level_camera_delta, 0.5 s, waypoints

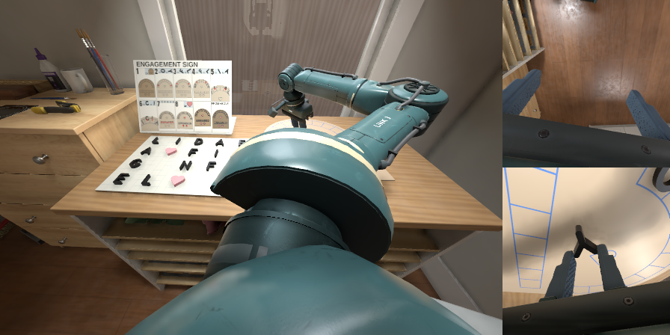R 190 311 595, 34 92 18, -51 2 86, 29. L -386 59 -143, 0 100 0, -31 0 -95, 110. Base. Head -72 40. Camera 1195, 0 64 76, 100 0 0

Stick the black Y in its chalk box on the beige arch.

R690507551500539499471 L500500500 B500500500
